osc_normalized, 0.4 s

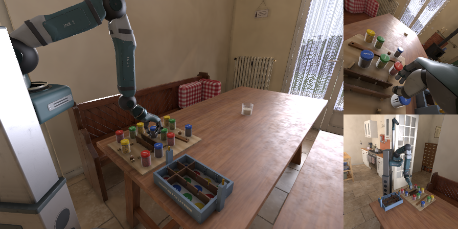R 350 -335 863, 10 4 -99, 50 -86 2, 16, tips 15 31 124, 23 63 126, 6 62 125. Base. Camera -438 -516 1303, 92 9 -39, 9 -100 -2

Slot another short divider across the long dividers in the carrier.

[0.173, 0.306, -0.079, -0.076, 0.117, 0.395, 0.67, 0.000, 0.000, 0.000, 0.000, 0.000, 0.000, 0.000, 0.000, 0.000, 0.000, 0.000, 0.000]
